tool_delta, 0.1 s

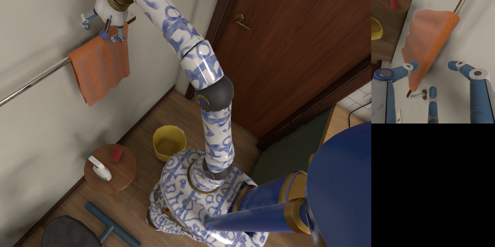R -177 490 586, -43 85 29, -70 -52 49, 70, tips 0 -43 146, 37 21 147, -37 21 147. Camera 1810, 18 87 46, 98 -20 0

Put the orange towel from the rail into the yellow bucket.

R500498523499500500490t500505500i495498500m505498500
